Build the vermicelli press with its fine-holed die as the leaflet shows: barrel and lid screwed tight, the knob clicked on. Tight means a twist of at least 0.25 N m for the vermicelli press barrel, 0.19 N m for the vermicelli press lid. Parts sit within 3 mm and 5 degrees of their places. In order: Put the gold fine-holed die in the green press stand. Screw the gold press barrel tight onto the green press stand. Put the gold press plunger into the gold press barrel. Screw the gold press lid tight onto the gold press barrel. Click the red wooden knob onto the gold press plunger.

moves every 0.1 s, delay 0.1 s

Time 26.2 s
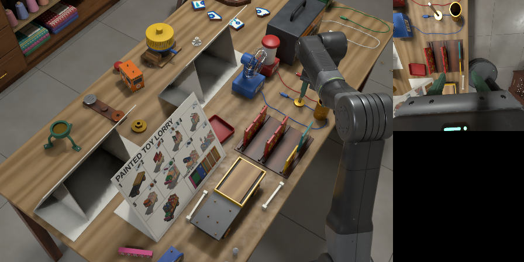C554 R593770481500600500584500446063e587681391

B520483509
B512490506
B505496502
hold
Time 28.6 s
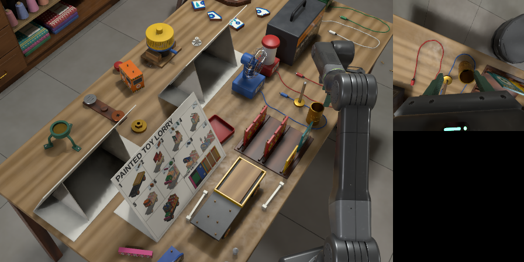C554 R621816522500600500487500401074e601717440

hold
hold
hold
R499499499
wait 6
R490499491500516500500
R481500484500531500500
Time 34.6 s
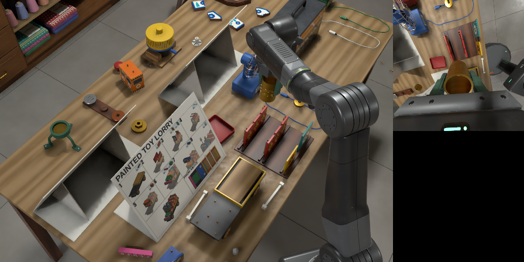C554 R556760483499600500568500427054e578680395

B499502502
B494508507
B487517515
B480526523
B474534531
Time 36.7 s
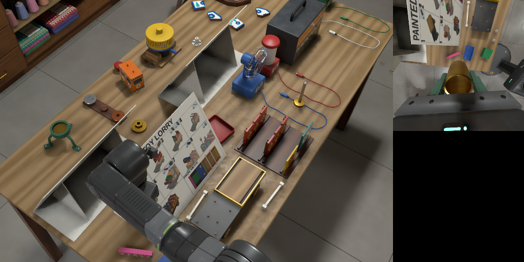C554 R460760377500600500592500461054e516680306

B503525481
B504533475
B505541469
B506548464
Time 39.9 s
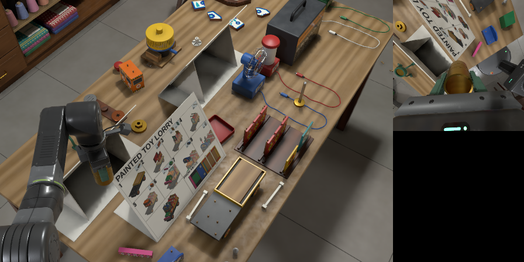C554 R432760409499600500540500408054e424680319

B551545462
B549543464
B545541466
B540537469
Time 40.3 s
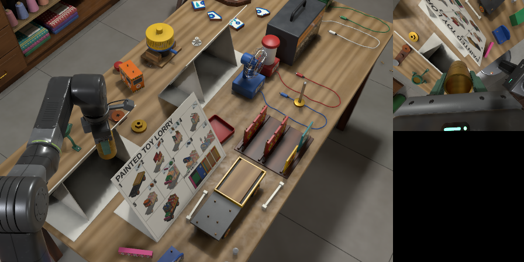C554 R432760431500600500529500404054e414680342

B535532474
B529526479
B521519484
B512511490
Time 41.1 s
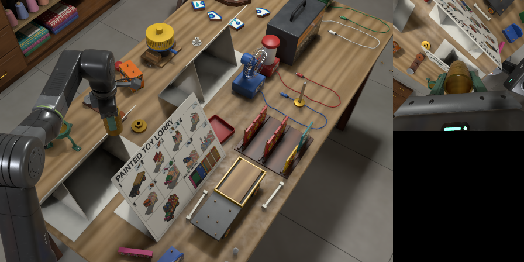C554 R435760449500600500520500402054e408680363

hold
hold
hold
R483501509500493500500
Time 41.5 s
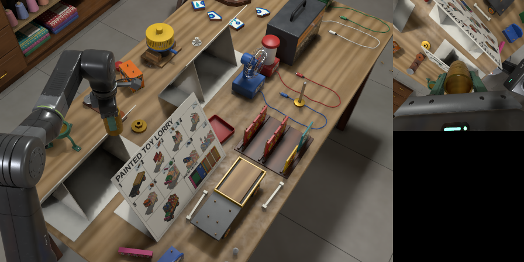C554 R435760450500600500520500402054e408680363

R466503520500486500500
R453506529500481500500
R450506531500479500500
R448506532500478500500
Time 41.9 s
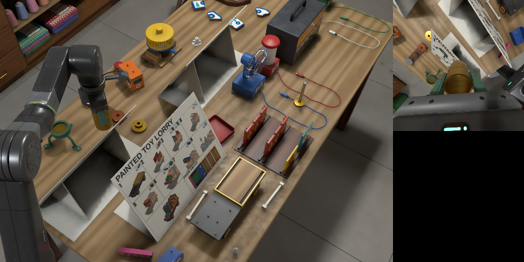C554 R423762457500600500536500407054e403683369

R448506532501478500500
R448506532501478501500
R448507531500478501500
R449510531500478501500
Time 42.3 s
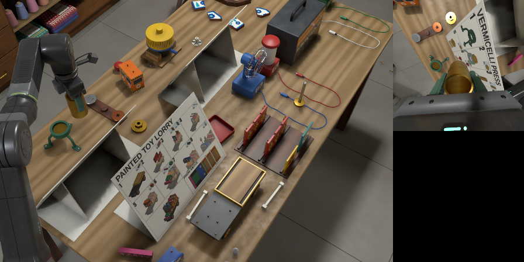C554 R404765470500600500561500421054e394691381

R451515530501479500500
R458527526501479500500
R465540521501478501500
R475550516500478501500
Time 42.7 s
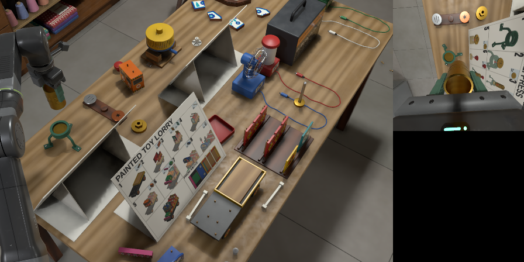C554 R380773485500600499585499448054e384704393

R483555510500478500500
R490557506501479500500
R495556502501480500500
R499545500500484501500
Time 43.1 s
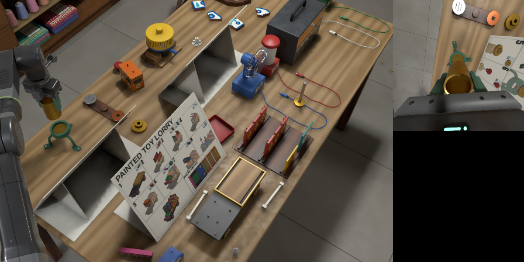C554 R372793490500600499597500474054e378716401

R501532499500488501500
R502515499501493500500
R502504498
hold
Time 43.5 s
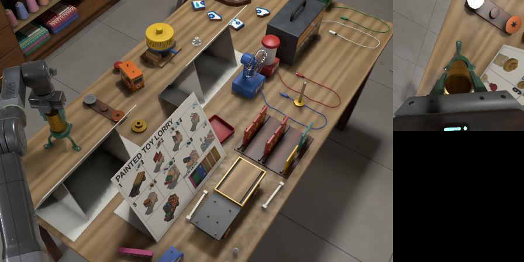C554 R371812491500600499600500496054e377722404

hold
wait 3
R502498499
hold
hold
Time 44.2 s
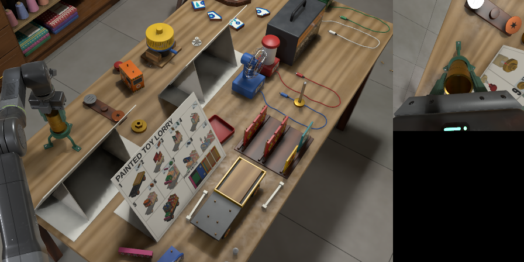C554 R371812491500600500600500497054e377721404

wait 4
R501498498
R501500498
R501502498
R501504498
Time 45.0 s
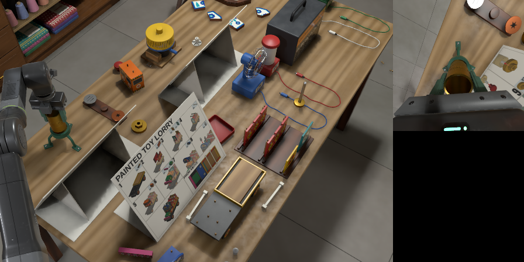C554 R371812491500600500600500497054e377721404

R501504499
R501503499
R501501499
hold
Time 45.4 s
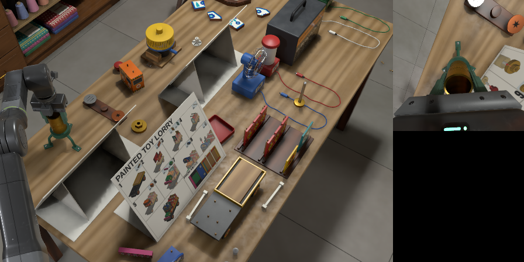C554 R371815491500600500600500497054e377722405

hold
R500499499500525500500
R500499499500549500500
R500499499500559500500
R500499499500559500500
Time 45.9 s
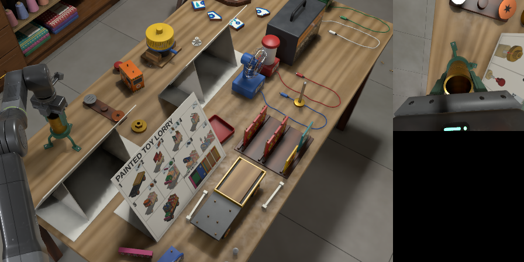C554 R371815491500600500596500473054e377723405

R501499499500559500500
R501499499500560500500
R501499498500560500500
R501499498500560500500
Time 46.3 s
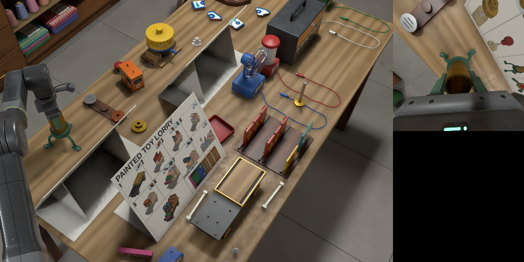C554 R371815491500600500531500405054e377723405

R501499498500559500500
R501499498500559500500
R501499498500560500500
R501499498500560500500
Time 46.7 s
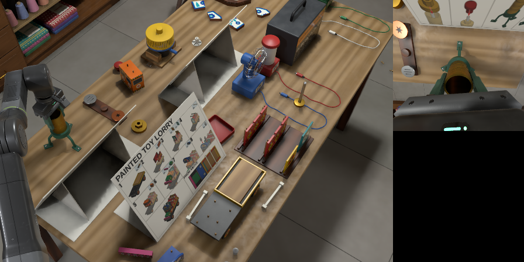C554 R371815491500600500447500415054e377722405

R501499498500560500500
R501499498500560500500
R501499498500559500500
R501499498500559500500
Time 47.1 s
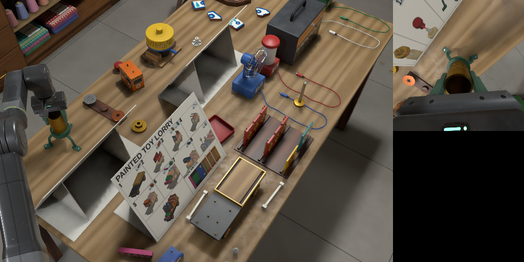C554 R371815491500600500401500488054e377722405

R501499498500560500500
R500499498500560500500
R500499498500560500500
R500499498500559500500
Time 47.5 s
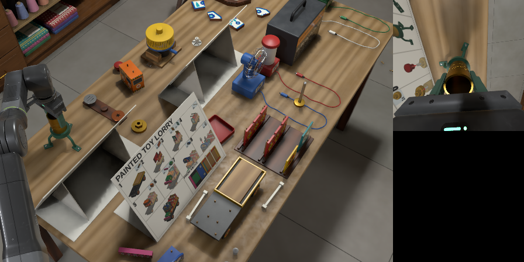C554 R371815491500600500420500560054e377722405

R500499498500559500500
R500499498500560500500
R500499498500560500500
R500499498500559500500
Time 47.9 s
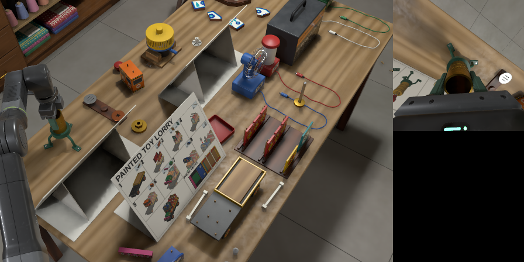C554 R371815491500600500506500600054e377723405

R500499498500559500500
R500499498500556500500
R500499498500536500500
hold
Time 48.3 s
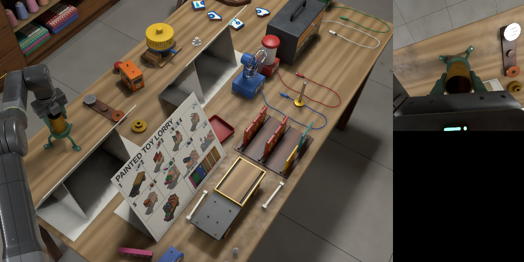C554 R371815491500600500573500568054e377723405

hold
hold
R501498499500500500500
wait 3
R500499499500500500514
R500499499500500500508
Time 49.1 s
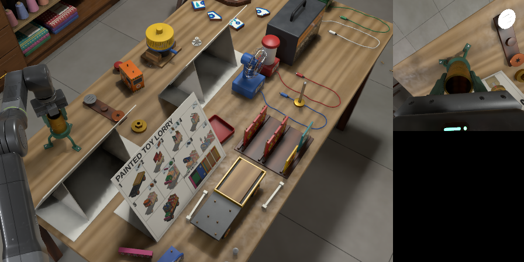C554 R371815491500600500586500550054e377723405

hold
hold
R501499498500490500500
R501499498500468500500
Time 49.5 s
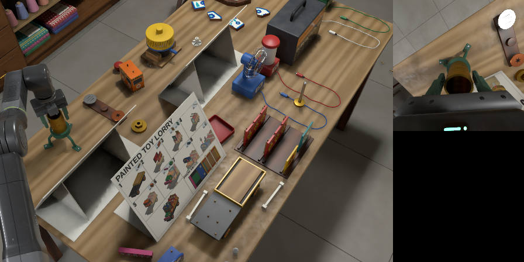C554 R371815491500600500586500552062e377723405

R501499498500449500500
R501500499500441500500
R500499499500440500500
R500499499500440500500
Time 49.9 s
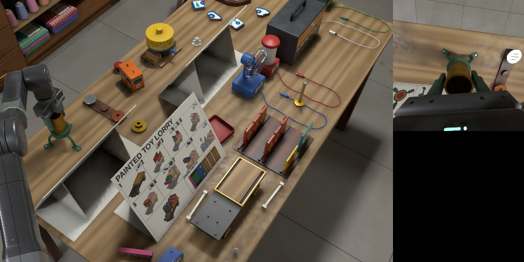C554 R371816491501600500529500596062e377723405

R501498499500440500500
R501499499500441500500
R501499499500441500500
R500499499500440500500
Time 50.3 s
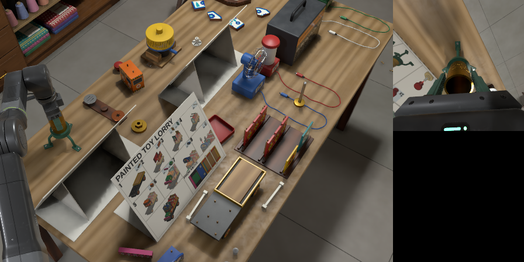C554 R371815491501600500454500589062e377723405

R501498499500440500500
R501498498500440500500
R501499498500440500500
R500499499500440500500
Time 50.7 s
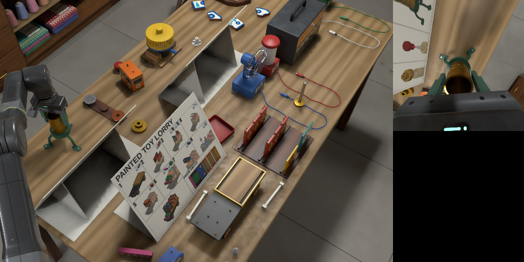C554 R371815491500600501402500521062e377722405

R500499499500441500500
R501498499500441500500
R501498499500440500500
R501499499500440500500
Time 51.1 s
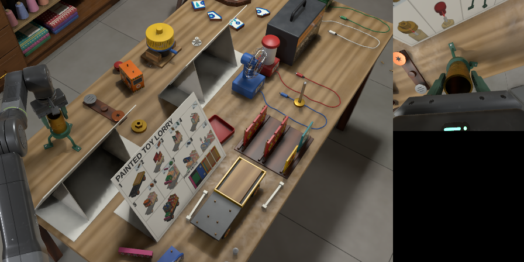C554 R371815491500600500421500438062e377722405

R500499499500440500500
R500499499500440500500
R501499498501440500500
R501499498501440500500
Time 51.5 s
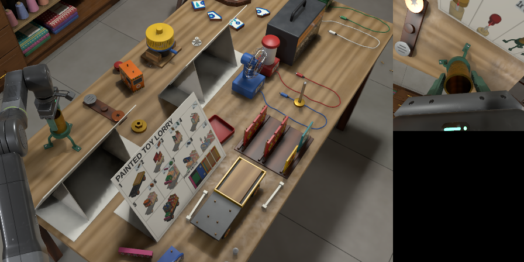C554 R371815491500600500509500400062e377723405

R501498499500441500500
R500499499500441500500
R501499499500440500500
R501499498500440500500
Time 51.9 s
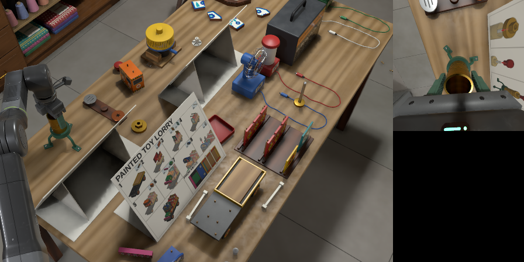C554 R371815491500600500582500443062e377723405

R501499499500449500486
R500499499500472500500
hold
hold
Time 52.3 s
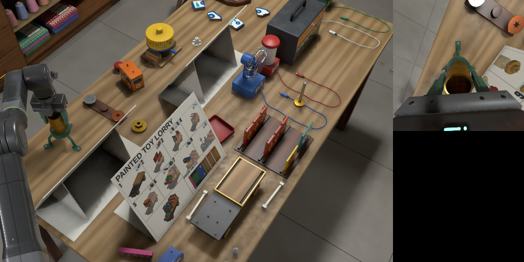C554 R371815491500600499600500498062e377723405

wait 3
R501499498500500501494
hold
hold
R500499499500524500500
R500499499500548500500
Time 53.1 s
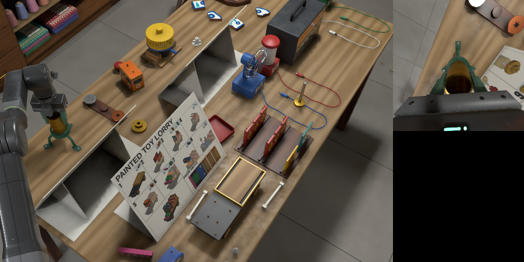C554 R371815491500600499600500498054e377723405

R500499499500559500500
R501499499500560500500
R501499499500560500500
R501499498501559500500
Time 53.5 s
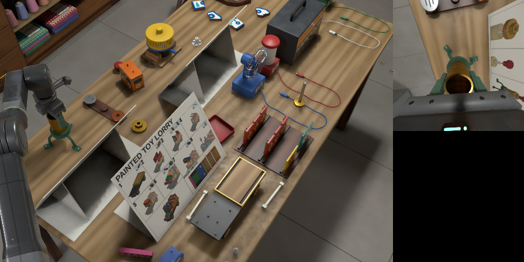C554 R371815491500600499569500428054e377723405

R501499498501559500500
R501499498500560500500
R501499498500560500500
R501499498500560500500
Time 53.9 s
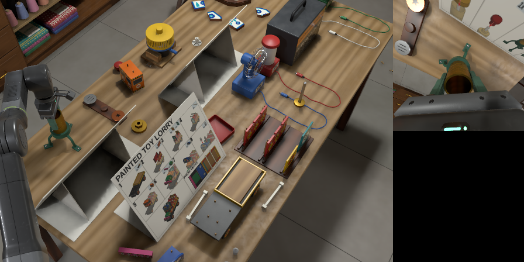C554 R371815491500600500500500400054e377722405

R501499498500560500500
R501499498500559500500
R501499498500559500500
R501499498500560500500
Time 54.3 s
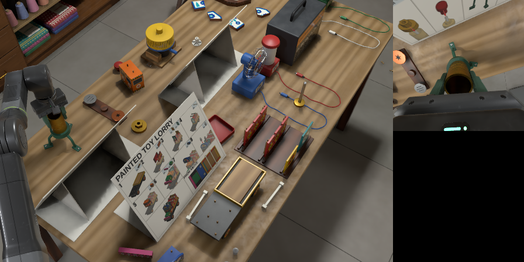C554 R371815491500600500416500445053e377722405

R501499498500560500500
R501499498500560500500
R501499498500560500500
R501499498500560500500
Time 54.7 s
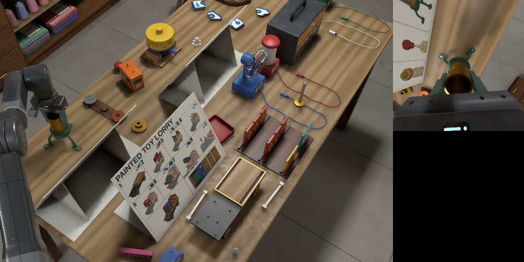C554 R371815491500600500405500530053e377722405

R500499498500559500500
R500499498500559500500
R500499498500560500500
R500499498500560500500
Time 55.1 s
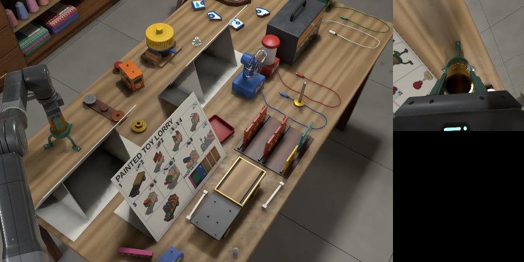C554 R371815491500600500452500588053e377723405

R500499498500560500500
R500499498500559500500
R500499498500559500500
R500499498500556500500
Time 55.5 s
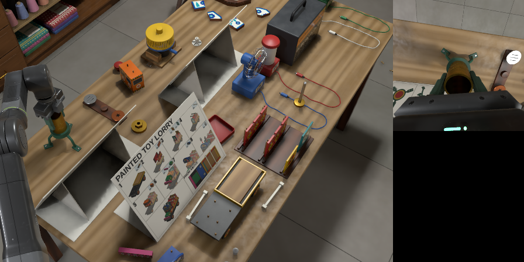C554 R371816491500600500547500588053e377723405

R500499498500536500500
hold
hold
R500498498500500500500
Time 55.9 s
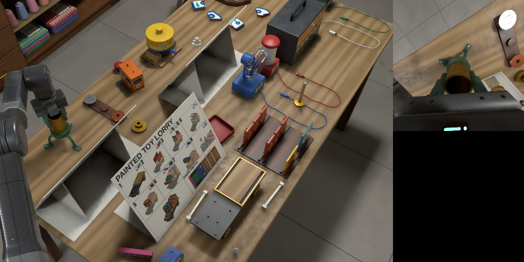C554 R371816491500600500586500552053e377723405

hold
hold
R500498498500499500515
R500498498500499500509
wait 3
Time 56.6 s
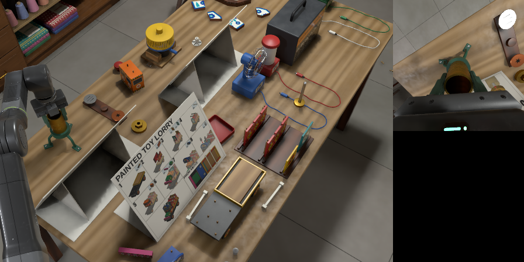C554 R371816491500600499586500551062e377723405

R501499499
R501500500500496500500
R501499499500476500500
R501499499500453500500
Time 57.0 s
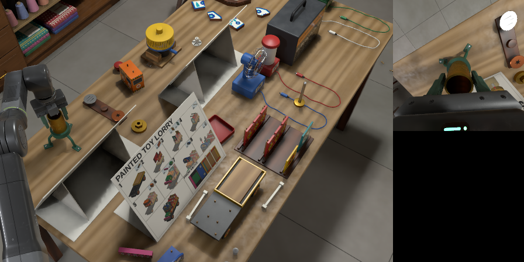C554 R371816491500600499582500557062e377723405

R501499499500442501500
R501499499500441500500
R501499499500441500500
R500499498500440500500
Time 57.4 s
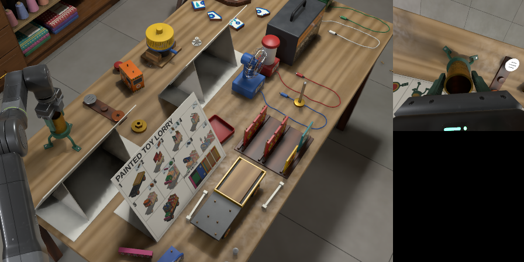C554 R371815491501600500514500599062e377723405

R500499499500440500500
R500498499500440500500
R501499499500440500500
R501499499500440500500
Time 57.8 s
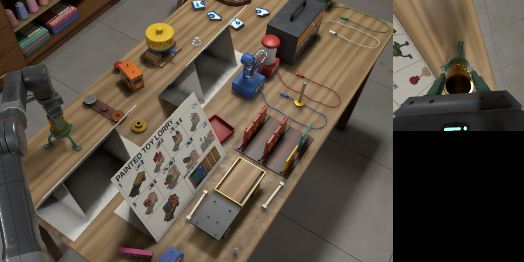C554 R371815491501600500432500573062e377723405

R501499499500440500500
R500498499500441500500
R501499499500441500500
R501499499500440500500
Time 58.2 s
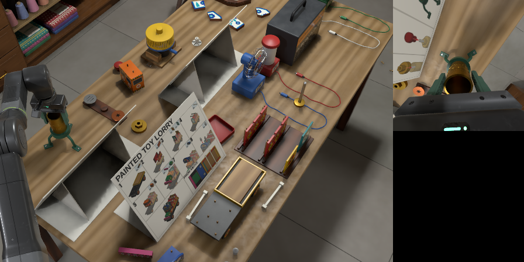C554 R371815491500600501400500494062e377722405

R501499498500440500500
R500499498500440500500
R500498499500440500500
R500499499500441500500
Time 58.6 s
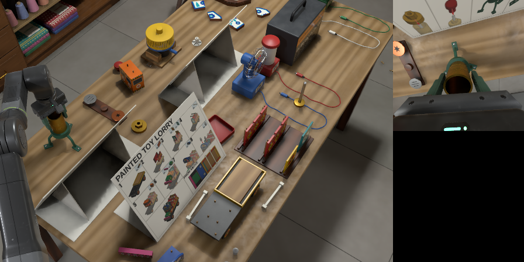C554 R371816491500600501433500426062e377722405

R501499499500441500500
R501499499500440500500
R501499499500440500500
R501499498500440500500
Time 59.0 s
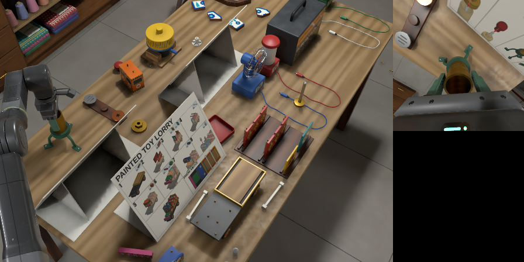C554 R371815491500600500525500403062e377723405

R501499498500440500500
R500499499500440500500
R500499499500441501500
R501499499500445501485
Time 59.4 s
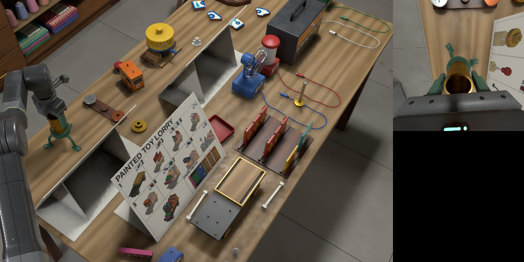C554 R371815491500600499585500448062e377723405

R501499499501465500500
R501499499501486500500
hold
hold
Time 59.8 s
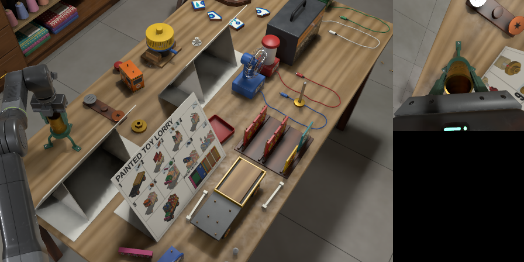C554 R371816491500600500600500499053e377723405

hold
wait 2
R500499499500525500500
R500499499500550500500
R500499499500559500500
